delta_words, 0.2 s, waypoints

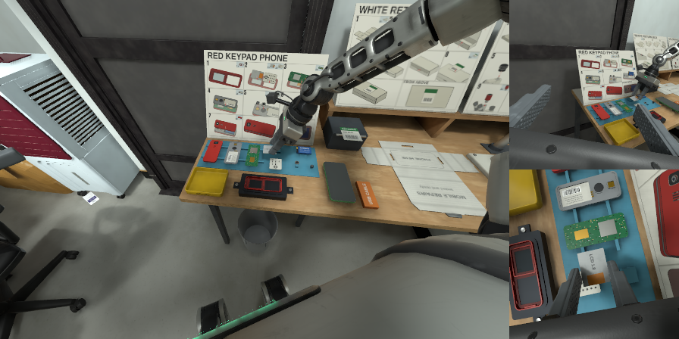R 61 377 416, -42 91 6, 12 -1 99, 35. L -392 162 199, 56 7 82, 81 13 -57, 110. Base. Camera 1247, 0 77 64, 100 0 0

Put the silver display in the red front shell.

R left 40 near 80 tipaway 1 tipleft 1 close 2 L right 0 B499500500
